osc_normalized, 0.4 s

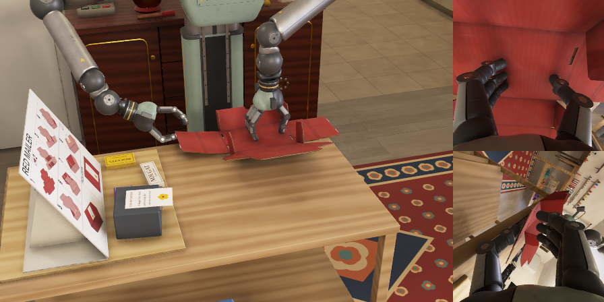R 411 -229 36, 18 89 -42, -43 46 78, 27, tips 0 -24 145, 23 22 146, 0 21 147, -23 21 147. L 477 37 20, 0 -1 -100, -1 100 -1, 72, tips 0 46 145, 23 -44 146, 0 -44 147, -23 -44 147. Base. Camera 2059 -471 934, -84 20 -51, 24 97 -2

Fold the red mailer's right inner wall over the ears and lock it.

[-0.024, 0.155, 0.355, 0.138, -0.267, 0.174, 0.57, 0.000, 0.000, 0.000, 0.000, 0.000, 0.000, 0.000, 0.000, 0.000, 0.000, 0.000, 0.000, 0.000, 0.000, 0.000, 0.000, 0.000, 0.000, -0.11, 0.000, 0.000, 0.000, 0.000, 0.000, 0.000, 0.000, 0.000, 0.000, 0.000, 0.000, 0.000, 0.000, 0.000, 0.000]
